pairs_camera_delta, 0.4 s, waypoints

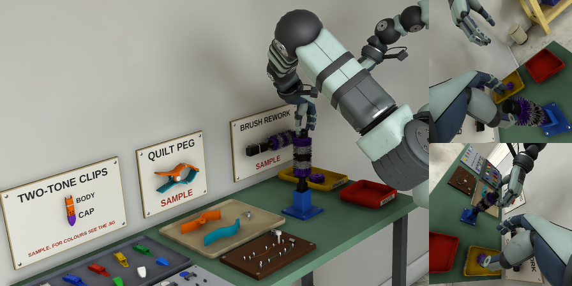R 387 -117 1533, 7 95 29, -98 13 -17, 58, tips 12 4 105, 20 74 106, 5 74 106, -9 34 56. L 237 -36 1465, 8 95 29, -54 29 -79, 48, tips 8 -7 104, 20 -67 105, 6 -67 106, -8 -34 56. Base. Camera 641, -8 -95 -29

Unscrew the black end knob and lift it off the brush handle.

R: position x=+2 y=+0 z=+1 grip=+1 thumb thumb_x=+0 thumb_y=-1 thumb_z=+0 middle middle_x=+0 middle_y=+0 middle_z=+0 ring ring_x=+0 ring_y=+0 ring_z=+0 | L: position x=+10 y=-9 z=+26 rotation rx=-0.1 ry=+0.0 rz=+0.0 grip=-6 thumb thumb_x=+7 thumb_y=-7 thumb_z=+1 index index_x=+0 index_y=-1 index_z=+0 middle middle_x=+0 middle_y=+0 middle_z=+0 ring ring_x=+0 ring_y=+0 ring_z=+0 | base forward=+0 left=+0 turn_left=+0.0
